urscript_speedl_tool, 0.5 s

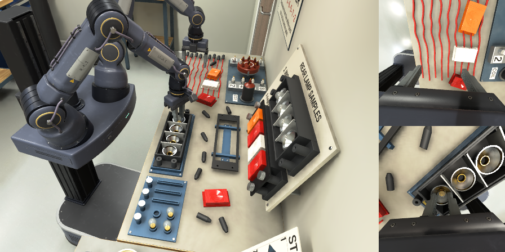R -30 718 849, 0 100 0, -69 1 -73, 24. L 39 644 1164, 0 100 -1, 96 0 -26, 92. Base. Camera 773, 1 67 74, 100 -2 0

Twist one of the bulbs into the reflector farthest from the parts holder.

speedl(in_tool([-0.001, 0.001, 0.000, 0.00, 0.00, 0.00]), a=5) # right
rq_move(165) # right
speedl(in_tool([0.000, 0.000, 0.000, 0.00, 0.00, 0.00]), a=5) # left
rq_move(43) # left
set_base([0.000, 0.000, 0.000])
